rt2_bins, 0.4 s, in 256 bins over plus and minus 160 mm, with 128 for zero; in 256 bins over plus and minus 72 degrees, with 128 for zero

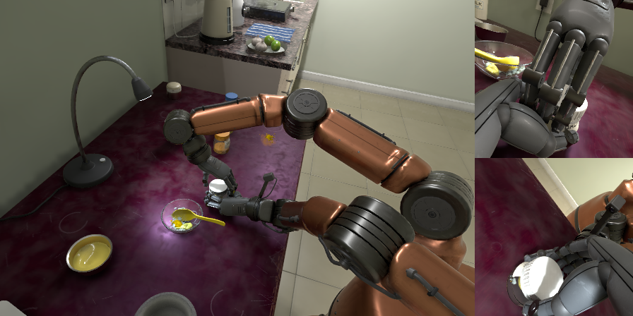R 448 -394 48, 1 -2 -100, -95 32 -1, 60, tips 13 3 104, 17 77 105, 3 73 105, -11 78 102. L 441 -399 18, 33 -86 -38, -94 -35 0, 47, tips 15 -17 104, 20 -76 107, 6 -78 105, -9 -36 47. Camera 480 164 634, -10 -76 -65, -99 7 8

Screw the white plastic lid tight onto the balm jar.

0 128 128 128 128 128 128 111 128 132 128 129 125 128 128 123 128 128 125 128 128 128 128 128 128 128 151 128 128 128 128 128 128 128 128 128 128 128 128
